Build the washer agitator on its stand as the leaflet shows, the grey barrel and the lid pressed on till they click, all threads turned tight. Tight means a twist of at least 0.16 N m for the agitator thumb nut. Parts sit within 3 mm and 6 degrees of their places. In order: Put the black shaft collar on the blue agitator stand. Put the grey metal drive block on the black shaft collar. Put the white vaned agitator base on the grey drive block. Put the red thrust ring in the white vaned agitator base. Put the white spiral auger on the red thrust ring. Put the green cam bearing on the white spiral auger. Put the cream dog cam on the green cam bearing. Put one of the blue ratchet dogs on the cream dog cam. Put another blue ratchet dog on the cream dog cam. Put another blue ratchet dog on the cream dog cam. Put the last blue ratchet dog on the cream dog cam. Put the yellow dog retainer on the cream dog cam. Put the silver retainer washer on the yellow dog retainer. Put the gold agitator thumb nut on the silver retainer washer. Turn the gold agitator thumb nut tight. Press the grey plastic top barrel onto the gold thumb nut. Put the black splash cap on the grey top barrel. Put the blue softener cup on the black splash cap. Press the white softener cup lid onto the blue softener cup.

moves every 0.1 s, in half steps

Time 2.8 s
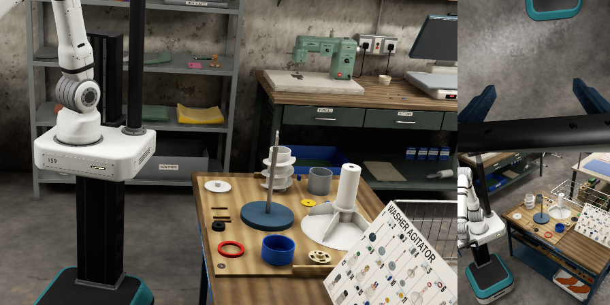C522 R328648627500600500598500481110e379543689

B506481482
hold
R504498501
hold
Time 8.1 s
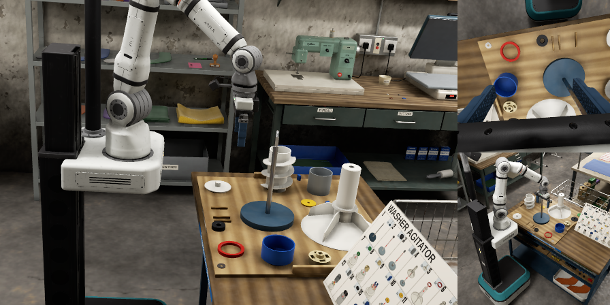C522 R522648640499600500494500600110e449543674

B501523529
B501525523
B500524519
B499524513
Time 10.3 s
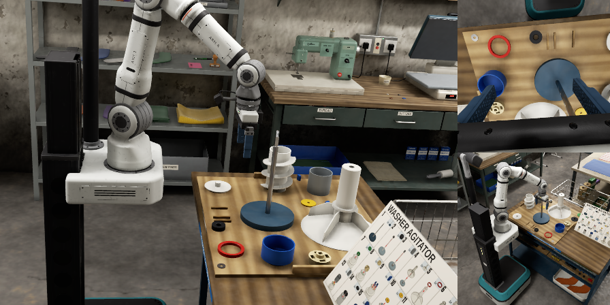C522 R525661646500600500488500599110e451554675

hold
hold
hold
hold
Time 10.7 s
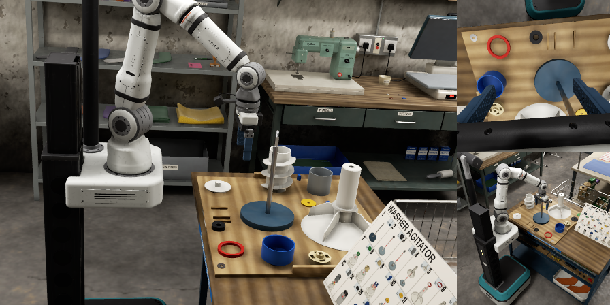C522 R525661646500600500488500599110e450556675

hold
R496516501500494500460
R492538503500486500460
R483570506500468500460
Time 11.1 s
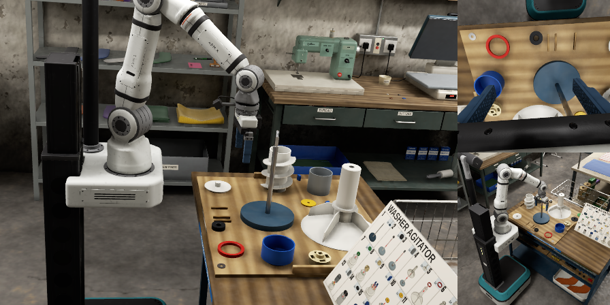C522 R524665646500600500483500599106e452556675

R477592509500450500460
R473600510499440504460
R472598509496436507500
R470590504487440518500
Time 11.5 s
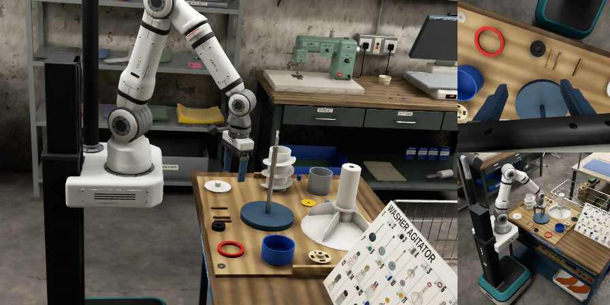C522 R519685648497600498446500584071e461559671

R472580500476446527500
R477572497466452534500
R479570496459460536500
R480574492454470536500
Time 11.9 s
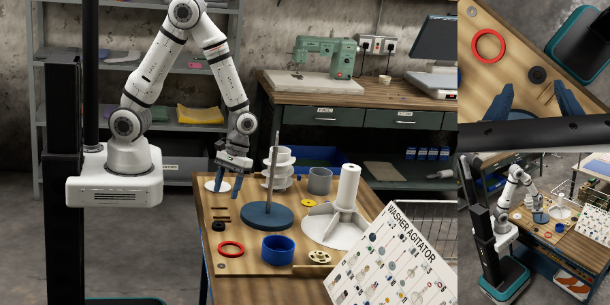C522 R514701647479594473420499560058e480565672

R483576492451478533500
R489572492456488527500
R491562494466496520500
R496540496480500511500
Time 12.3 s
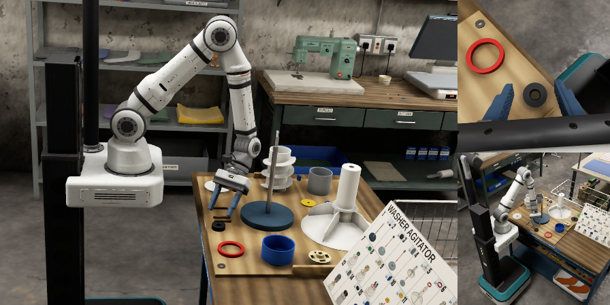C522 R511716646466576444414499551058e504582679

R499520499
R499506499497500500500
hold
hold
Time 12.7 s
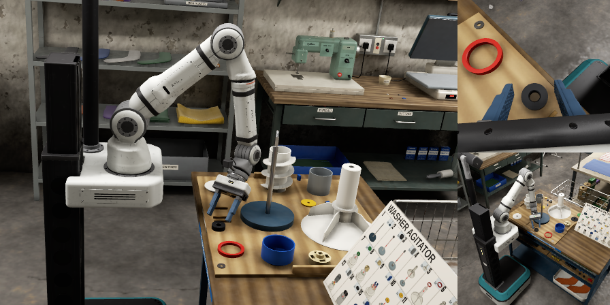C522 R511718645465573441414500551058e508586681

hold
R500506500
R500514500
R500524500
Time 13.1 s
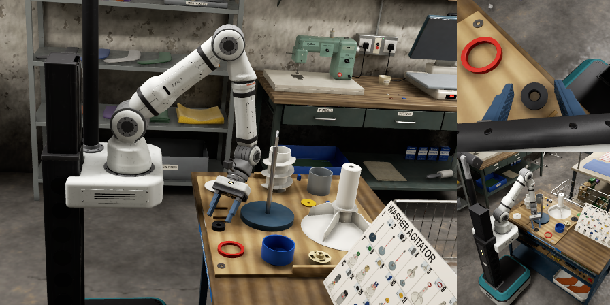C522 R511720646465573441414500551058e509587681

R500530500501498499500
R500528500
R500522500
R500514500
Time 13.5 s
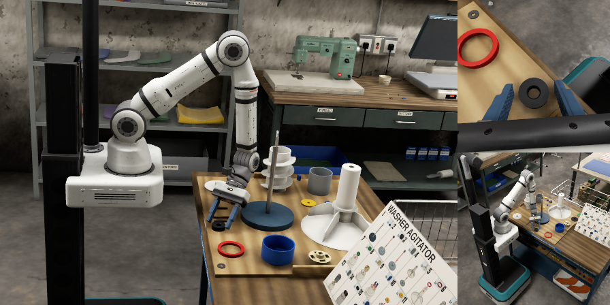C522 R511725646465573441414500551058e513591681

R500508500500500500479
hold
hold
hold
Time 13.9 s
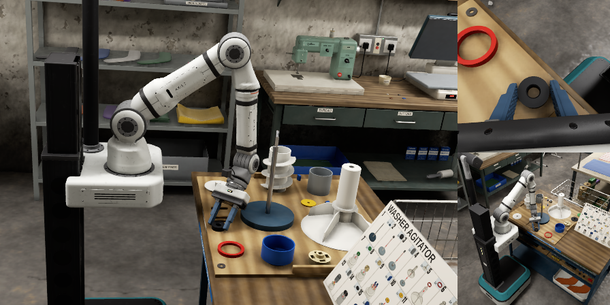C522 R511726646465573441414500551043e514592681

hold
hold
R500498500500500500494
R500490500
R500474500
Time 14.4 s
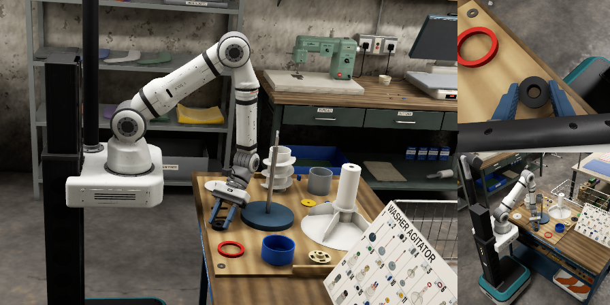C522 R511725646465573441414500551042e513591681

R501434504
R503394508
R506370520
R509366525
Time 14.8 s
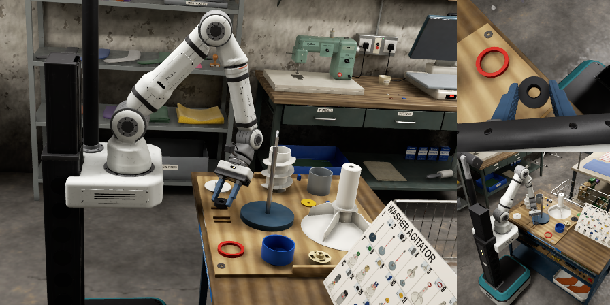C522 R512703648466573441414500550042e498577682

R516366532500504503500
R520366537500506503500
R526368542499508501500
R530372544499512501500
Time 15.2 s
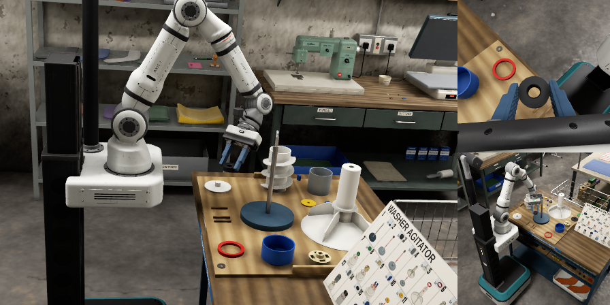C522 R516676656463573443416500554042e478564684

R540376545500516500500
R548378545501516501500
R561384544499516501500
R574392542499516501500
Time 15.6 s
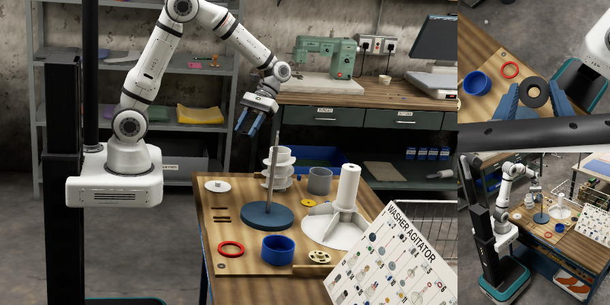C522 R527651666457573447423500563041e472562686

R595414532499516501500
R608440522500516500500
R599482508499512501500
R576516497499508501500
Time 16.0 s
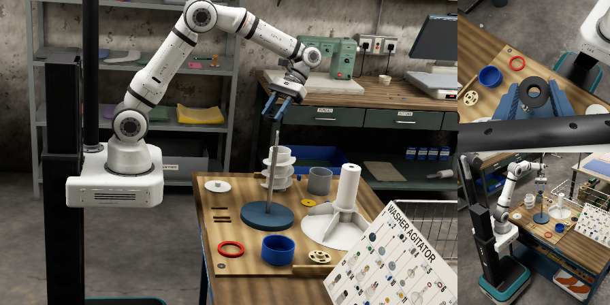C522 R547641670451573452429499570041e485568687

R544526493
R518522496
R504514499
R501508499
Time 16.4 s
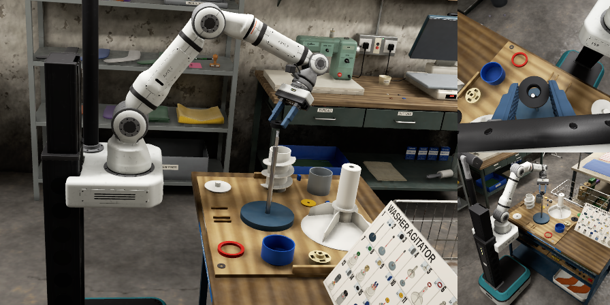C522 R551645669451573452430500571041e492573687

R501504499
R500502500
hold
hold
R501504499
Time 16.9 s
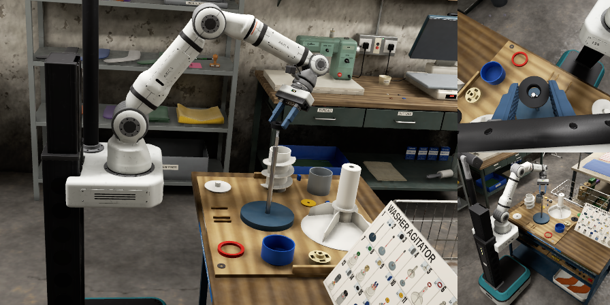C522 R551646669451573452430500571041e492573687

R501510499
R501522499
R500532500
R500538500
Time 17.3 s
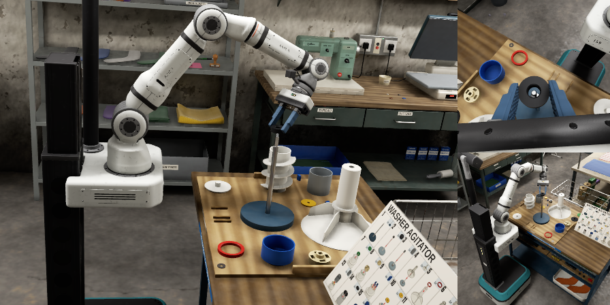C522 R551650669451573452430500571041e494574687

R500538500
R500538500
R500540500
R500542500
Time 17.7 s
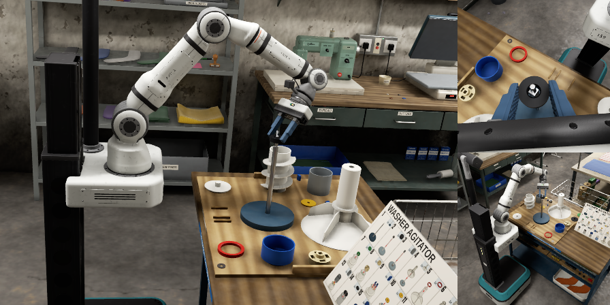C522 R551658669451573452430500571041e497576688

R499542501
R500554500
R500568500
R500580500
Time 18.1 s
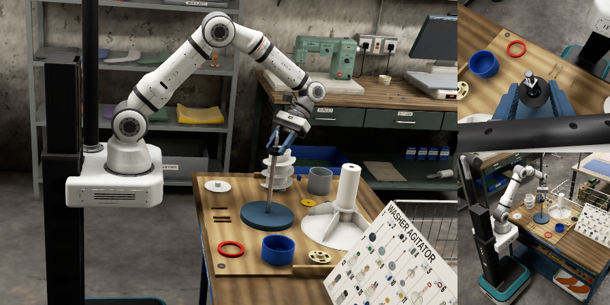C522 R551670669451573452430500571041e501579688

R501584501
R499584501
R500584500
R500584500
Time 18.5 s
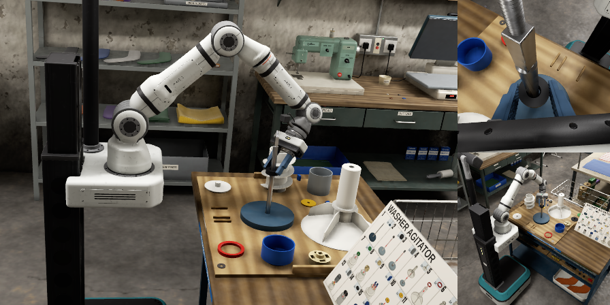C522 R551687669451572452430500571041e508586689

R500586500
R500584500
R500584500
R500582500
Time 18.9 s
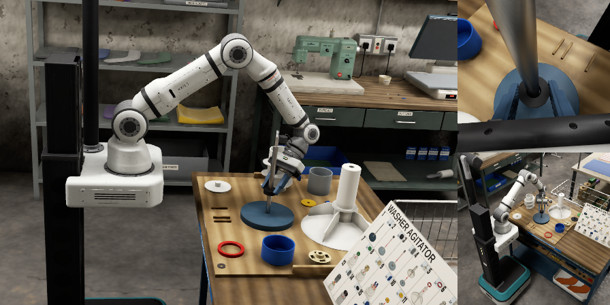C522 R551705669451573452430500571041e516596690

R500578500
R500562500
R499544501
R499526501
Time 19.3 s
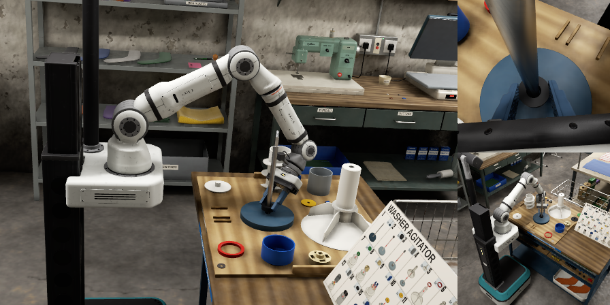C522 R551719669451573452430500571041e522604691

R500516500
R500508500
R500504500
hold
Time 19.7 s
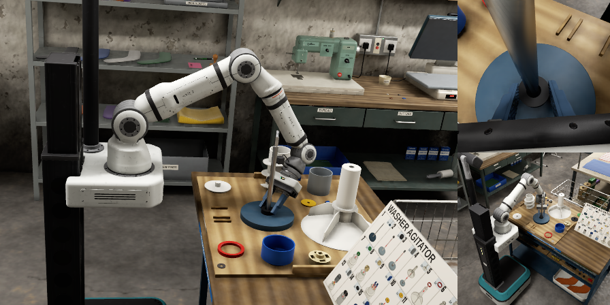C522 R551721669451573452430500571041e522606691

hold
R497500500500500500512
hold
R500500500
hold
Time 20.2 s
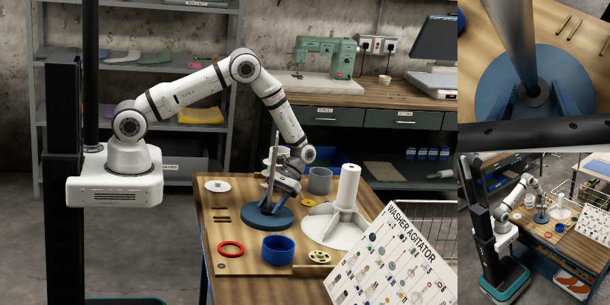C522 R551721669451573452430500571053e522606691

hold
R503494503
R507484510500502500500
R519468524500512500500
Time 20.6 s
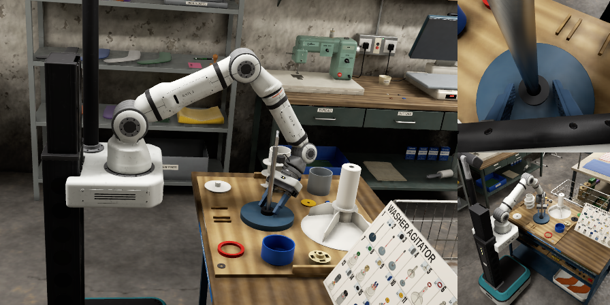C522 R552720670451573452430500571053e522605691

R528452537500526500493
R534444545500544500500
R534444548500560500500
R531448548500568500500
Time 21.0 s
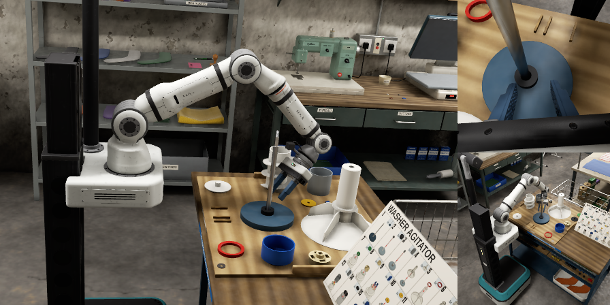C522 R558709678439573468454500589046e523607690

R530454547500568500500
R530458547500568500500
R530462547501568501500
R531466545501568501500
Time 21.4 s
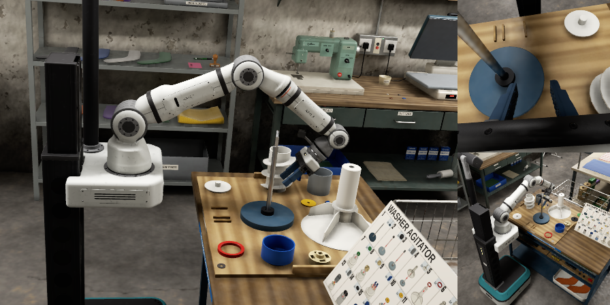C522 R565700688431573500501500600046e525610685

R533470544500570500500
R536474544500570500500
R538476544500568500500
R541482544500568500500
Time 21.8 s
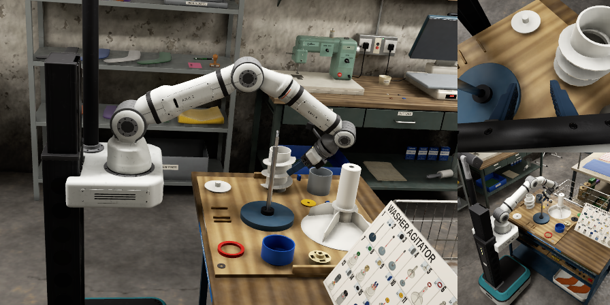C522 R572695698440573533549501587046e525610680

R543486542501568499500
R547492538501568499500
R550500535500568500500
R552506529500568500500
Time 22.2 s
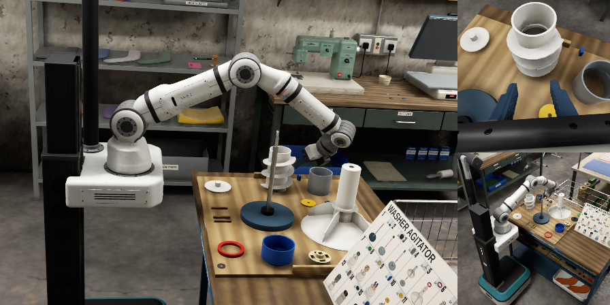C522 R582693706462573557584501554046e523606677

R555512524500568500500
R557516517501570499500
R558520512501570499500
R558524507499568499500
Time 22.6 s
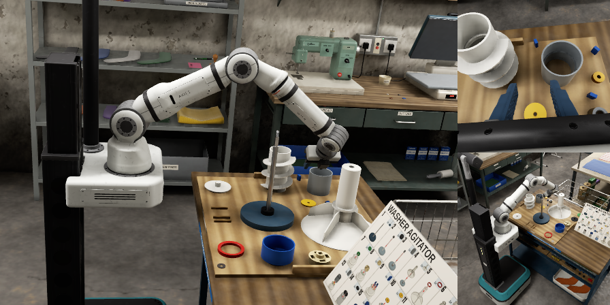C522 R594696710494573569600501507046e521602675

R559524503499568499500
R559524500499568499500
R561526495500568500500
R565528491500568500500
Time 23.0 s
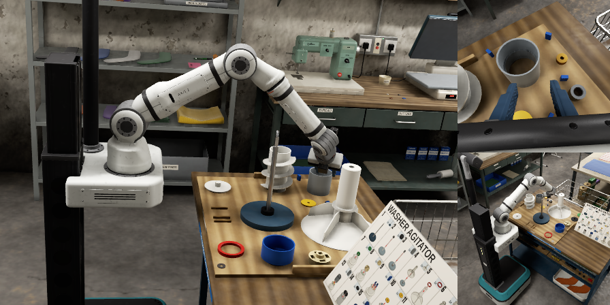C522 R607701710527573563591501459046e519600677

R566532487499568499500
R569534484499568499500
R571536483499566499500
R562538483497556500500
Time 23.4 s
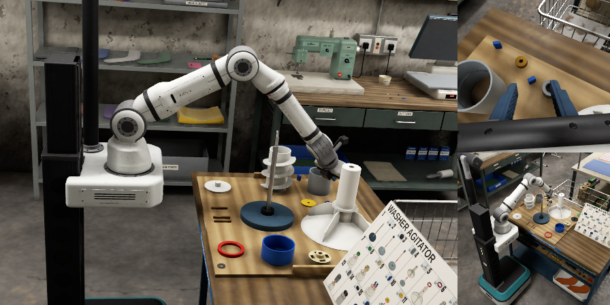C522 R621708707553573543561501421046e521603682

R547538487497544500500
R527528493499526499500
R511516497499512499500
R504504499
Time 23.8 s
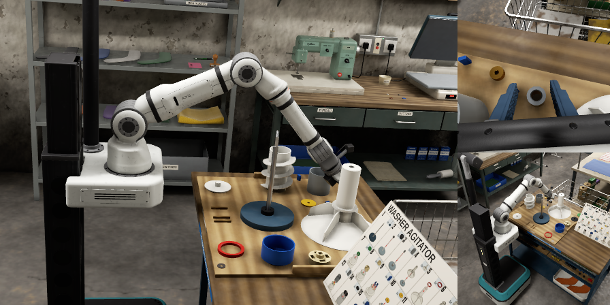C522 R628714705561573529543501410046e524608685

hold
R500500500500500500500
hold
hold
R500506500
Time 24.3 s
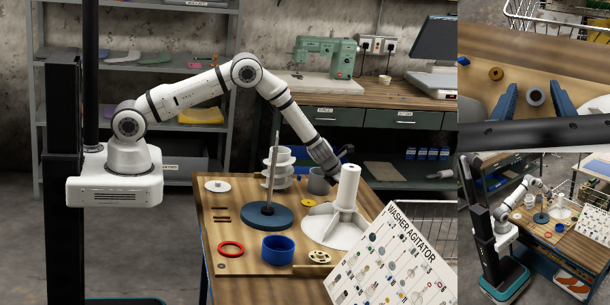C522 R628715705561573529542500409046e524608685

R500516500
R500532500
R500542500
R500538500
